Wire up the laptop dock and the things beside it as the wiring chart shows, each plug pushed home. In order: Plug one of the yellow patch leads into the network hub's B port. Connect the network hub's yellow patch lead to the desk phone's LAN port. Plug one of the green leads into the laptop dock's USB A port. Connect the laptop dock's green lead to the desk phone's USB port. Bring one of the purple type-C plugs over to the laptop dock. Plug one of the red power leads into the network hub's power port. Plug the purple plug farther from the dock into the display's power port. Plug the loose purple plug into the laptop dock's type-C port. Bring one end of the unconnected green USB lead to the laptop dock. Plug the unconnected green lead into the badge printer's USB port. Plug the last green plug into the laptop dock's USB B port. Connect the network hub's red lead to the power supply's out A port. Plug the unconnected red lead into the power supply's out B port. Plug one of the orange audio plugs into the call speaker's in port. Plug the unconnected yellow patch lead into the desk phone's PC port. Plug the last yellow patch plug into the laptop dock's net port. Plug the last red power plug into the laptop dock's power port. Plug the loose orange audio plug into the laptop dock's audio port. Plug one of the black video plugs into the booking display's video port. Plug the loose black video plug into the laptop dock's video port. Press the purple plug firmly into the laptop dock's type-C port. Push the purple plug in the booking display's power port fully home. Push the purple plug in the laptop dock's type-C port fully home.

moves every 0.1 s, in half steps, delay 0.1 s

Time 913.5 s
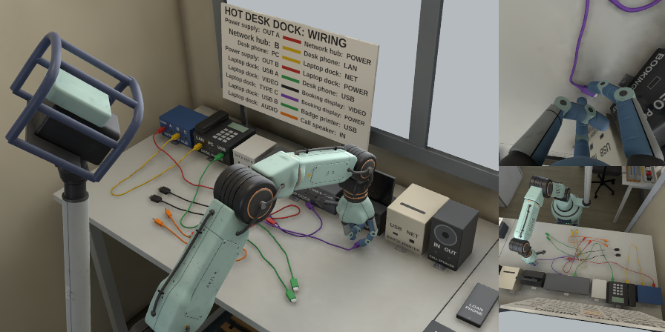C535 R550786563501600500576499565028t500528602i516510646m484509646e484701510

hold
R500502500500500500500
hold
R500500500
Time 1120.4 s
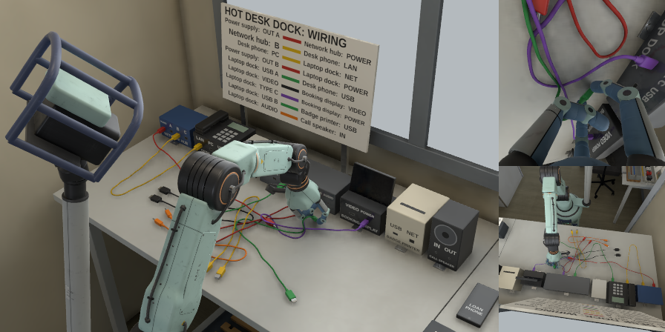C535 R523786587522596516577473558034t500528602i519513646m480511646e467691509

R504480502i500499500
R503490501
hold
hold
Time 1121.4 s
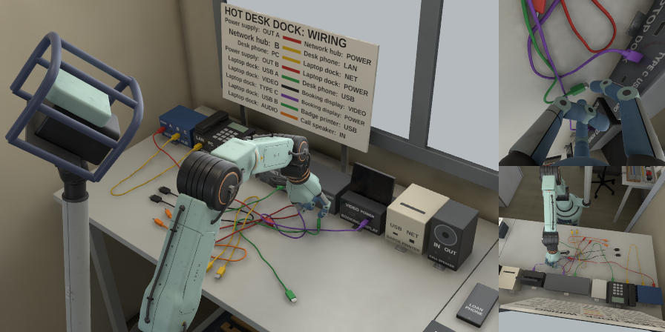C535 R524781587522596516576473558034t500528602i519512646m480511646e467691509

hold
hold
Ri497498501m504498501
hold
Rm503498500
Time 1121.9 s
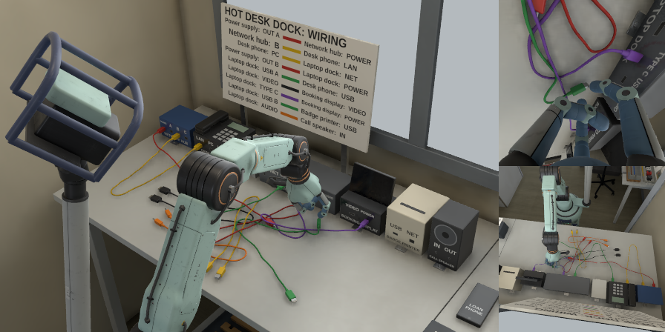C535 R524781587522596516576473558031t500528602i518511647m481511647e467691509

hold
hold
hold
hold
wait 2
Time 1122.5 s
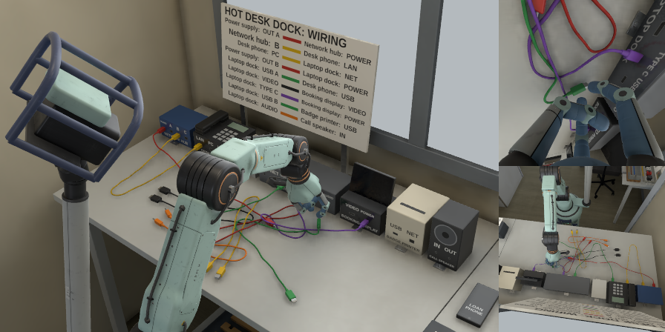C535 R524781587522596516576473558028t500528602i516510647m483509647e467691509

R502500499500496500500
R504500495498490501500
R506502494498482504500
R506502494494472506500
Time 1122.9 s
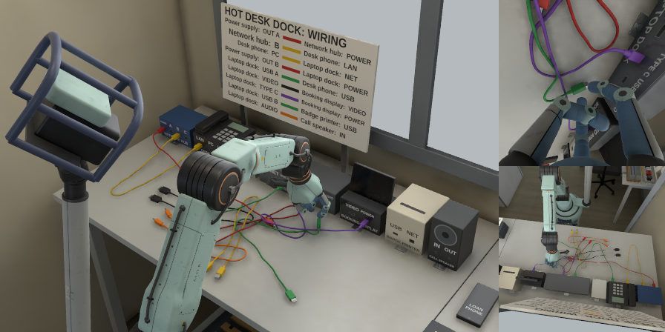C535 R525781587520596517573474563028t500528602i516510647m483509647e467691509

R506502494492468507500
R507502496492466507500
R507500496494464506500
R504502495491464505500
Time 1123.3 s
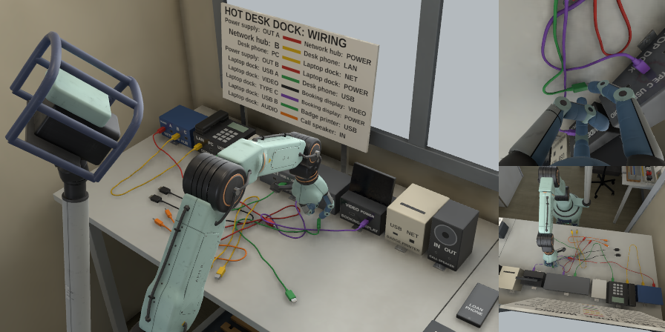C535 R526782586511598516557481580028t500528602i517510647m483509647e469692509

R504502495491466505500
R505500497491466505500
R505502497490466503500
R505502497490466503500
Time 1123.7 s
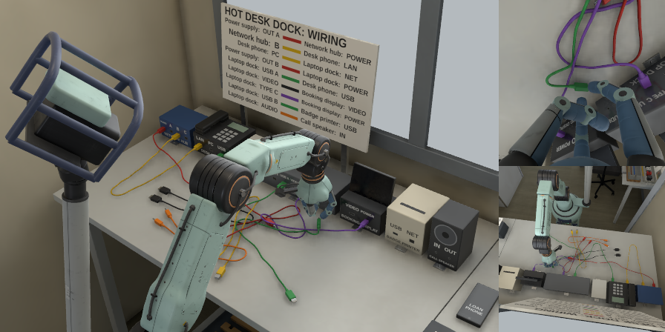C535 R527782584504599512534488593028t500528602i517510647m483509647e472695512

R504502495491468501500
R504502495493474500500
R504500495496484500500
R504502495497492502500
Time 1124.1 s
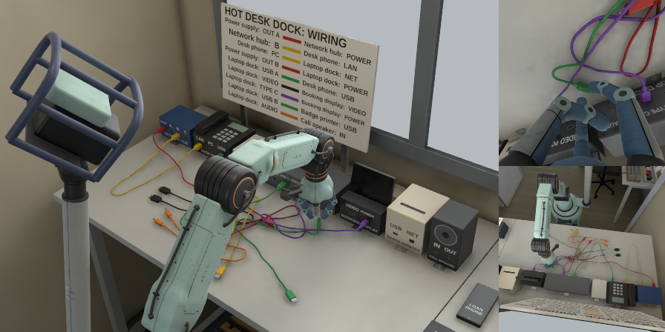C535 R527782583501600506513494599028t500528602i517510647m483509647e474697514

R503502498
hold
hold
hold
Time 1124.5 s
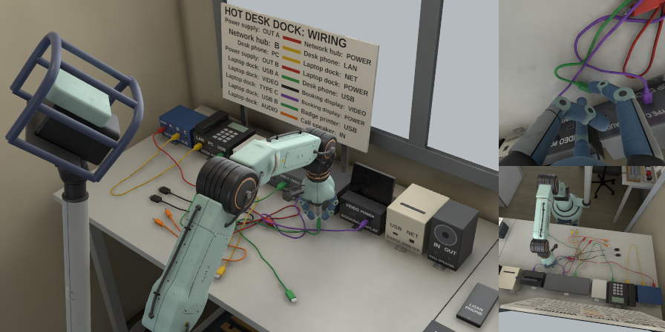C535 R528783583500600505511495599028t500528602i517510647m483509647e475698514

hold
hold
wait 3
R499504498500502500500
R501508497
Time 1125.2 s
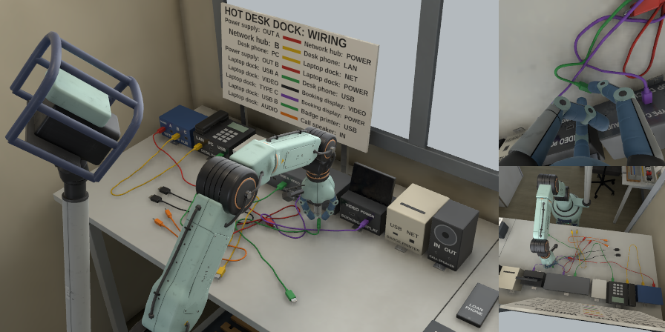C535 R528783583500600505511495599028t500528602i517510647m483509647e475698514

R502510499499502498500
R500510500
R500510500
R500512500
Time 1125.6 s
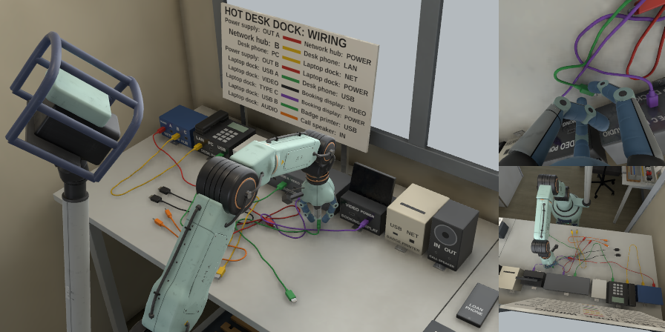C535 R528785583501600505512495599028t500528602i517510647m483509647e475698515

R500512500
R500508500
R500506500
R500506500
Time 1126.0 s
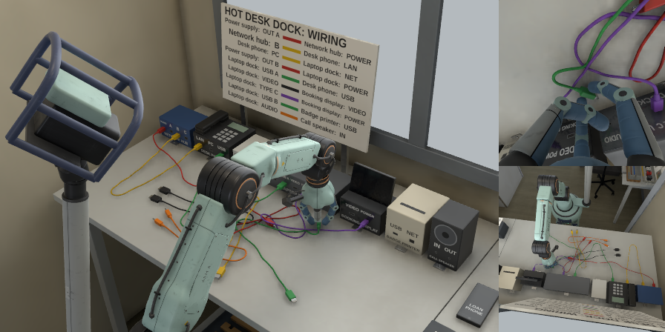C535 R528787583501600505512495599028t500528602i517510647m483509647e476699515

R500504500
R500502500
hold
hold
hold
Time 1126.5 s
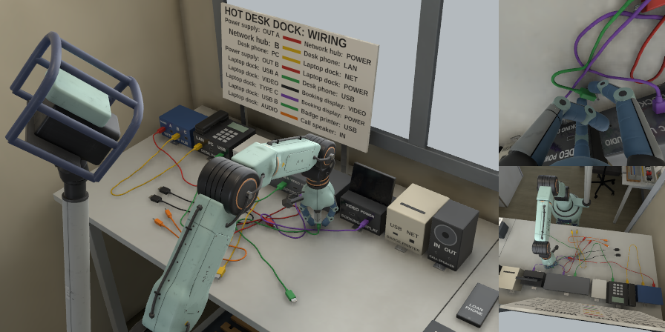C535 R528788583501600505512495599028t500528602i517510647m483509647e476699515

hold
hold
Ri492495499m508496500
Ri492495500
hold
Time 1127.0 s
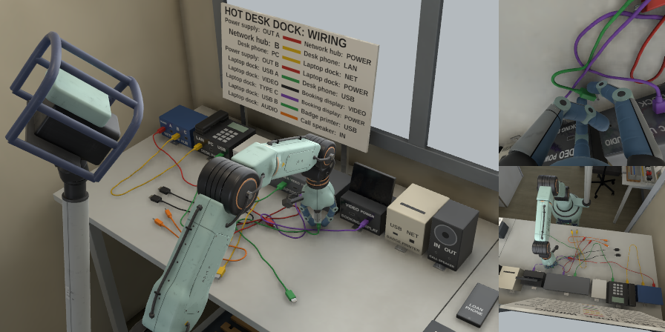C535 R528788583501600505512495599023t500528602i513508647m486508647e476699515

Ri496497499m505498499
Ri493497498m507497498
Ri491496496m510496497
Ri489497495m512496496
